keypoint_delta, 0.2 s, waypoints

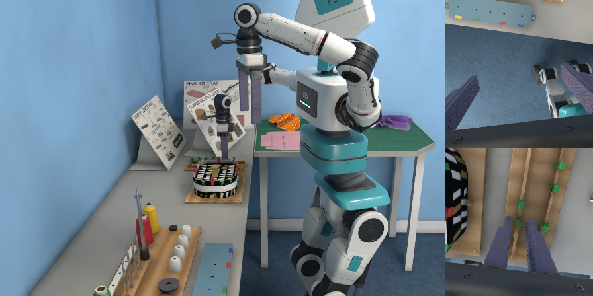R -20 727 1919, 0 100 0, 10 0 100, 21. L 63 327 1196, 0 100 0, -18 0 98, 128. Base. Camera 790, -1 34 94, 100 4 0

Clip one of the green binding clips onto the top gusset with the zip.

R500512500 L500500500 B500500500
